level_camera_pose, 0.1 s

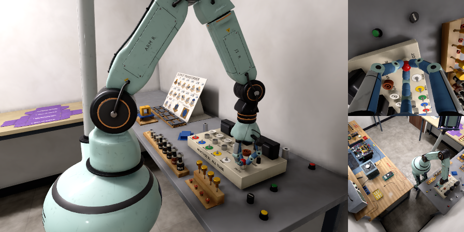R 224 404 639, -1 100 0, -93 0 37, 15, tips 0 -14 146, 14 7 146, -13 8 146. Base. Camera 493, -2 33 94, 100 5 0
R556601410499600500407500537015t500500500i500500500m500500500 B500500500

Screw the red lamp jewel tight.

R556601410500600500434500575000t500513493i484493491m517489489
